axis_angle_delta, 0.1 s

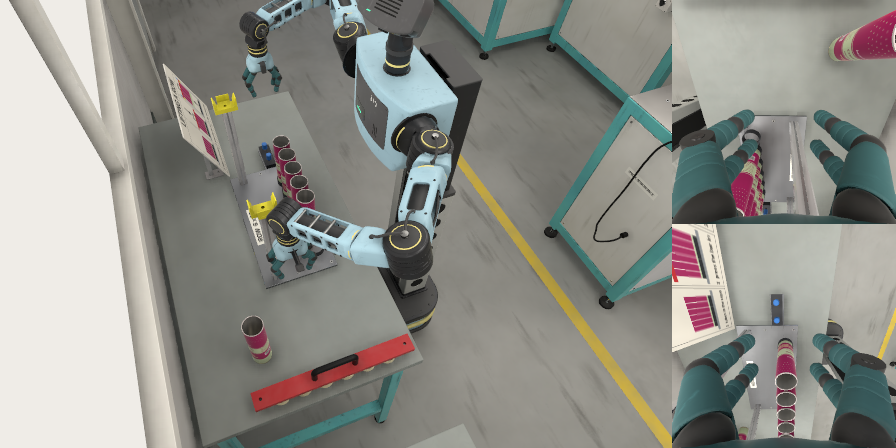R 314 -417 1071, 0 0 -100, -100 0 0, 59, tips 19 -38 131, 19 38 131, -19 38 131, -19 -38 131. L 425 231 995, -1 -1 -100, 100 0 -1, 61, tips 19 39 131, 19 -39 131, -19 -38 131, -19 38 131. Base. Camera 550 875 2079, -21 -55 -81, -93 36 0

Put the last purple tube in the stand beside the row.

right position: 0.0 0.0 0.0; gripper: 6.0; thumb: 0.0 0.0 0.0; ring: 0.0 0.0 0.0
left position: 5.8 4.1 -0.2; rotation: 0.71 -0.70 0.09 0.6; thumb: 0.0 0.0 0.0; middle: 0.0 -0.1 0.0; ring: 0.0 0.1 0.0
base: 0.0 0.0 0.0
